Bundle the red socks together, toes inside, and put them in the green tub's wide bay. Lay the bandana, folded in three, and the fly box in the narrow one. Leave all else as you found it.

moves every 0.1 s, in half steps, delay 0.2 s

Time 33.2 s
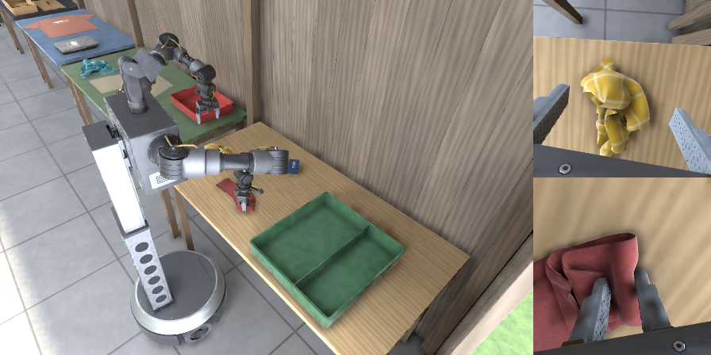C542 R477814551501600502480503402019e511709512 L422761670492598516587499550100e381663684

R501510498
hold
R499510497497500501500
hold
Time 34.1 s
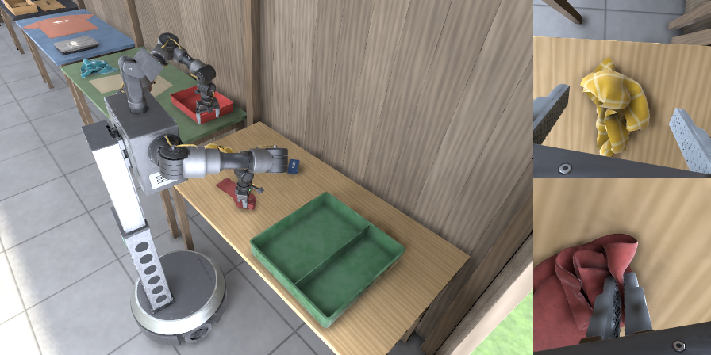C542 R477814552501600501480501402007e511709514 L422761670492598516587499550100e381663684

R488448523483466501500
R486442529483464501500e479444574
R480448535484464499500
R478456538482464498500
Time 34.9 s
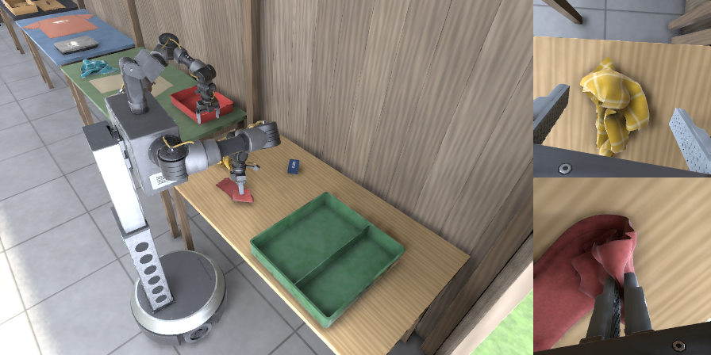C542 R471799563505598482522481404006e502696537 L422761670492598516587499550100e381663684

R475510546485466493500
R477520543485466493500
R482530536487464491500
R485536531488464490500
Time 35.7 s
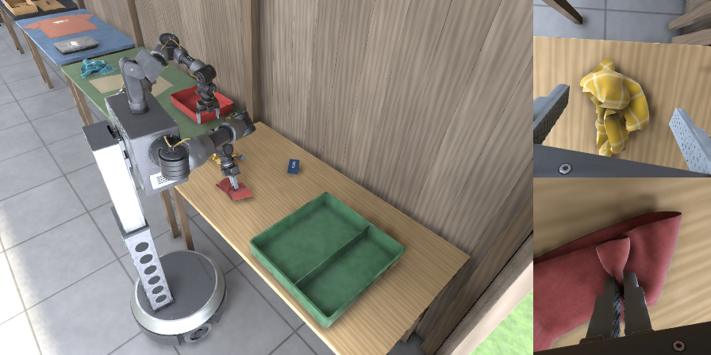C542 R463808579526592470560461431006e475702565 L422761670492598516587499550100e381663684

R503498499500498500500
R503498499500500500500
hold
R499494502500502500518
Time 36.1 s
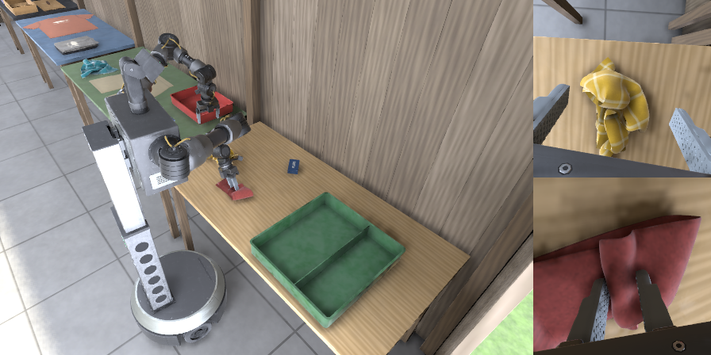C542 R463811580530591470564458436028e470705568 L422761670492598516587499550100e381663684

R496474507503504502500
R492454512507508504500
R503450507512514508500
R515460498515520510500
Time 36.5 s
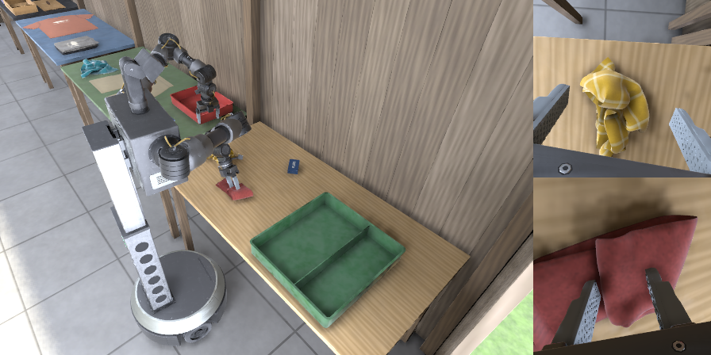C542 R462808581529591471563459434046e470704568 L422761670492598515587499550100e381663684

R528468490519524512500e570462450
R532472487520526513500e575466439
R535472487520526513500
R536474485520526513500
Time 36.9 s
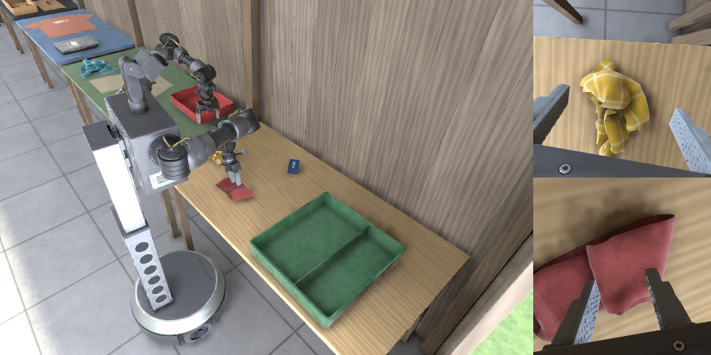C542 R465800581519596478556471422046e481696562 L422761670492598515587499550100e381663684

R536472485520528513500
R536474485520528513500
R534474484520526513500
R533476486519524512500
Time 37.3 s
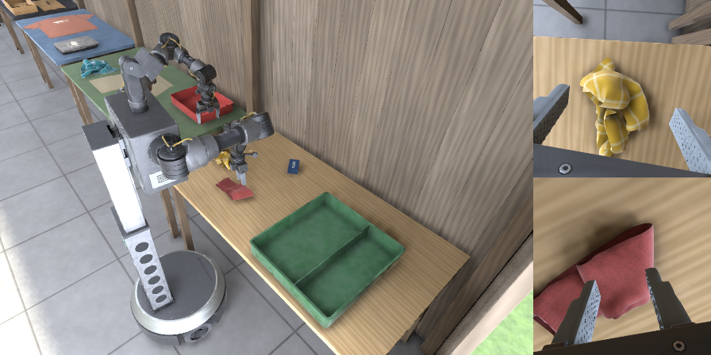C542 R472795578507599490541487410046e495691547 L422761670492598515587499550100e381663684

R521482490513516509500
hold
hold
hold
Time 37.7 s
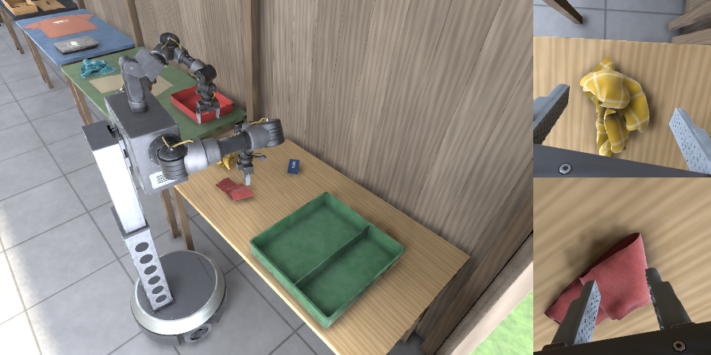C542 R478791575500600501529501404046e506690531 L422761670492598516587499550100e381663684

hold
hold
R502500501
hold
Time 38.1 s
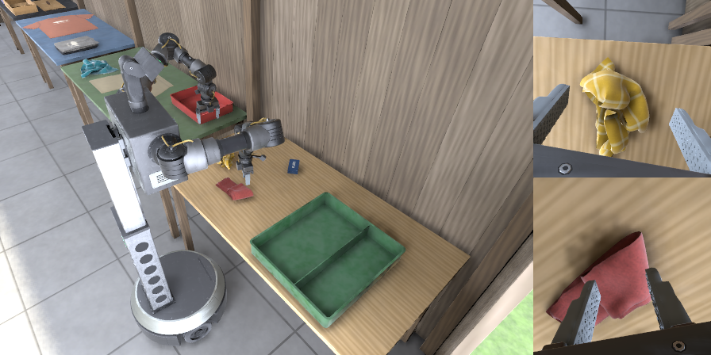C542 R478791576500600500529500404046e506690531 L422761670492598515587499550100e381663684

hold
hold
R484534485500500500494
R469568471
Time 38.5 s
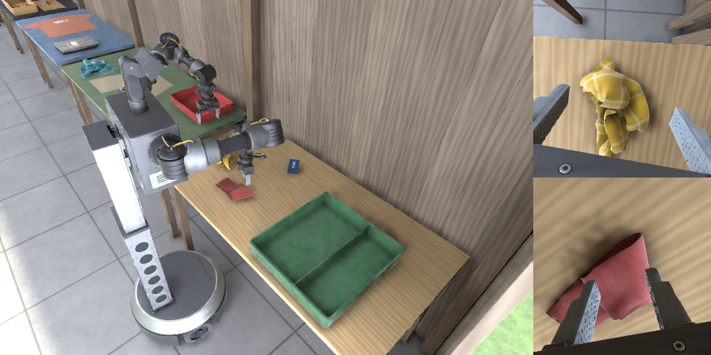C542 R478792576500600500529500404046e505690532 L422761670492598516587499550100e381663684

R463586465498500499500
R474580474
R484572485
R493562493e490546505
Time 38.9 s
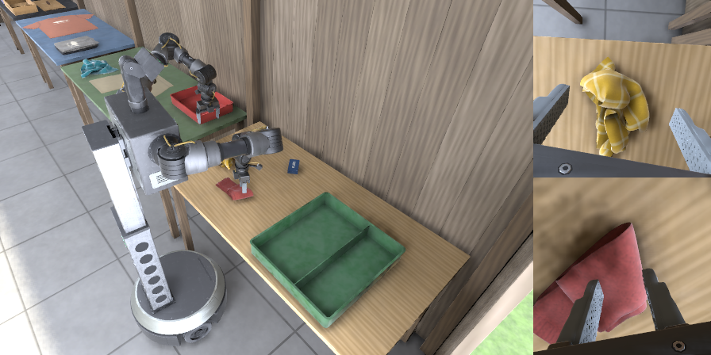C542 R472806571500600500529500404040e504702532 L422761670492598516587499550100e381663684

R495538504
R496516507500498500460
R495518511
R493516515
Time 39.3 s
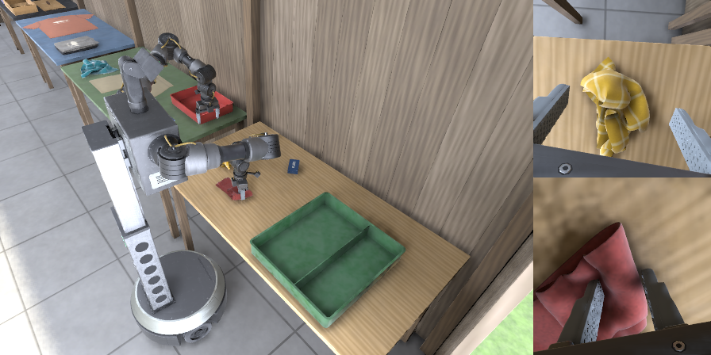C542 R471813570501600501529501404039e503707533 L422761670492598516587499550100e381663684

R494516517
R495516511
hold
R499514497
